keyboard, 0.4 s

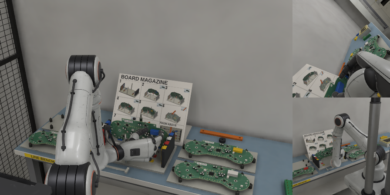R 18 811 1251, 36 11 92, 93 -2 -36, 27, tips 22 32 176, 22 101 178, 9 61 103, -14 58 90, -31 56 81. Base. Camera 920, -1 45 89, 100 1 0

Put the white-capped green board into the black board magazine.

> d14 r85 s7 k1 e1 middle -1 2 1 ring 0 -2 2 little 1 0 3
